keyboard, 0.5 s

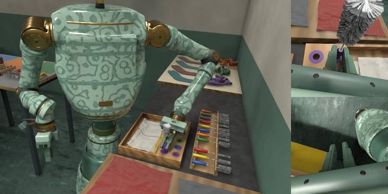R -352 600 671, 2 99 -13, -18 13 97, 15. L 109 576 734, -41 59 -70, -86 0 51, 13. Base. Camera 646, 2 43 90, 100 -5 0

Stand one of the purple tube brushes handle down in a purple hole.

L> f5 x3
